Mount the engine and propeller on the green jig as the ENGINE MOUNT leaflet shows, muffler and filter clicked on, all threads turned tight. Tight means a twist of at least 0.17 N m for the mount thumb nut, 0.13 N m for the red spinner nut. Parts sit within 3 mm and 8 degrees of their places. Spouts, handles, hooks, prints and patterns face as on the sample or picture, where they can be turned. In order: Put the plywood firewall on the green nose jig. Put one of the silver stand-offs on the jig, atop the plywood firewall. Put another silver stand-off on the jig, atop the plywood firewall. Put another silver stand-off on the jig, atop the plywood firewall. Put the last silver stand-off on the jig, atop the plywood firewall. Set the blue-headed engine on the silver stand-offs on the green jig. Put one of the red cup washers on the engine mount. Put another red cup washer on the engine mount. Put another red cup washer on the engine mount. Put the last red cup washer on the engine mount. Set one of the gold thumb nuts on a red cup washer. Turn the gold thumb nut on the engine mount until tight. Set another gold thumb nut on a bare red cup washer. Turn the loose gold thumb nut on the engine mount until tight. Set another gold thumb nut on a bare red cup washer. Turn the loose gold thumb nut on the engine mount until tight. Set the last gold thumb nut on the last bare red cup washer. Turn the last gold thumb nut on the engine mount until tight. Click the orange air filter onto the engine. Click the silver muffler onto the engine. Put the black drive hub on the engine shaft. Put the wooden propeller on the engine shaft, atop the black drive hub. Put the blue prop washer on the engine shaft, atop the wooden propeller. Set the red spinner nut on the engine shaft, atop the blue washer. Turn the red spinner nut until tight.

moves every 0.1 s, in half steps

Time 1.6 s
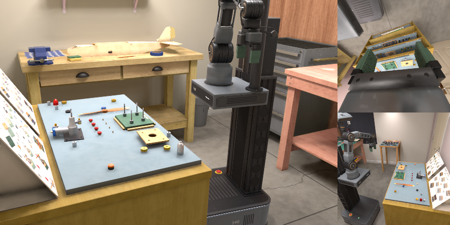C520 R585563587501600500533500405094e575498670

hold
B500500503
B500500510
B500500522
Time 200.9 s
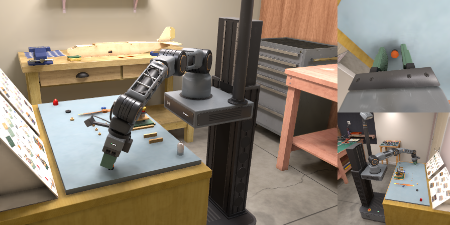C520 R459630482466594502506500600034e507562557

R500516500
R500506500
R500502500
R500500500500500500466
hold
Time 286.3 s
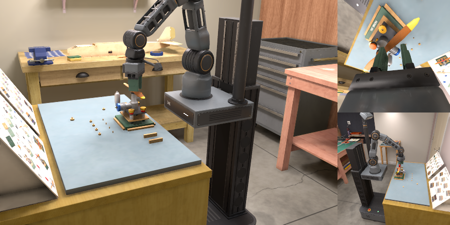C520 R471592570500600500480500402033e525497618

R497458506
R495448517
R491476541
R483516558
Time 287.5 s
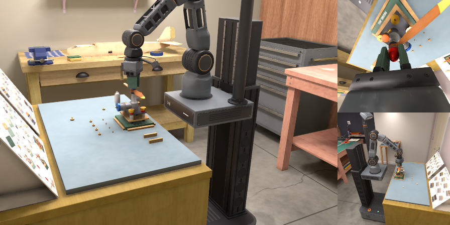C520 R467594582501600499480500402024e526496622

hold
R500498500500502500500
R499498499500516500500
R499498499500534500500
R500498500500542500500
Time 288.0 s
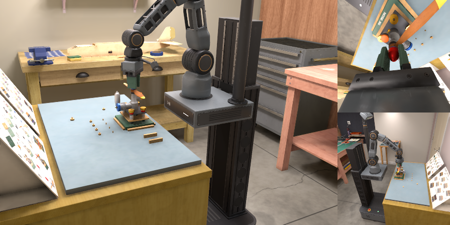C520 R467594582501600500470500405024e526496622

R500498500500542500500
R500500500500542500500
R500500500500540500500
R500500500500526500500
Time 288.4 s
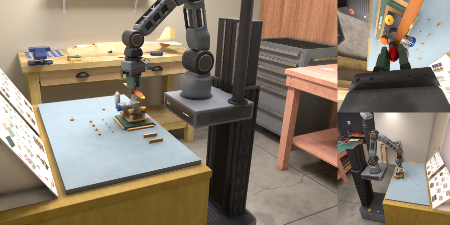C520 R467594582501600500444500417024e526496622

hold
R500500500500506500500
hold
hold
R500500500500504500517
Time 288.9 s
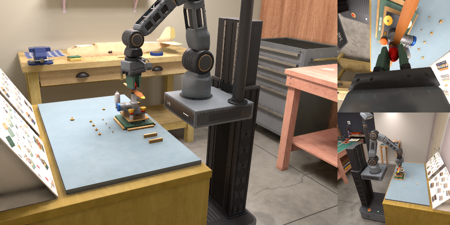C520 R467594582501600500441500419023e526496622

hold
hold
hold
hold
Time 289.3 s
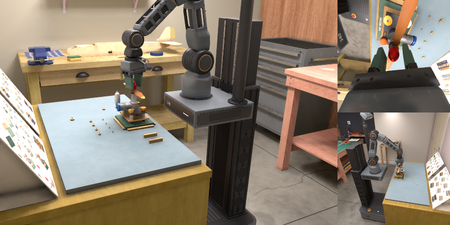C520 R467594582501600500439500420040e526496622

hold
R500498500
R500488500
R500472500
R504448501
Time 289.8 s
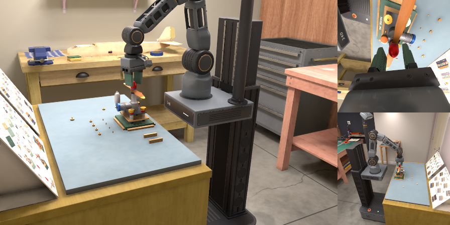C520 R468589582501600500439500420040e527496623

R507428504
R520424511
R531430516
R530448515
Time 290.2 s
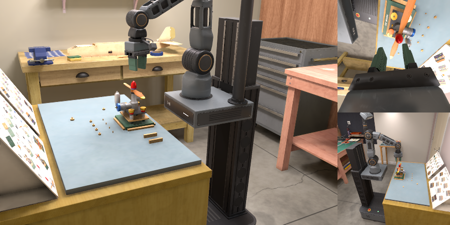C520 R473573584500600499439500420040e537495629

R520470508
R509490503
R501498501
hold
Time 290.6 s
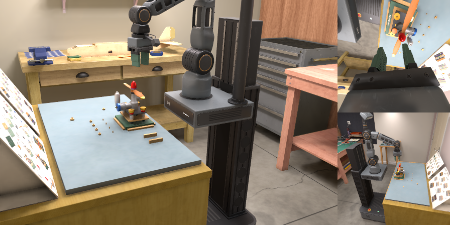C520 R474571585501600500440500420040e541495632

hold
hold
hold
hold
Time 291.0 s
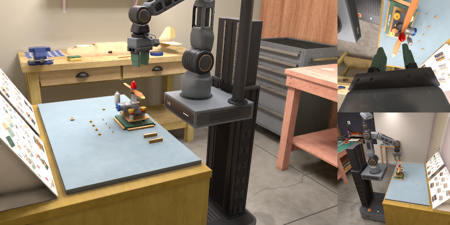C520 R474571585501600500440500420040e541495632

hold
hold
hold
hold
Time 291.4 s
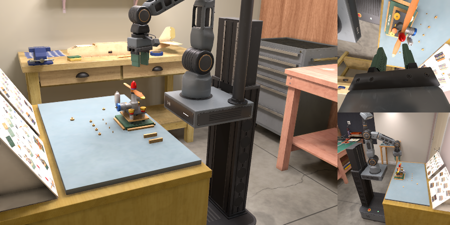C520 R474571585501600500440500420040e541495632

done
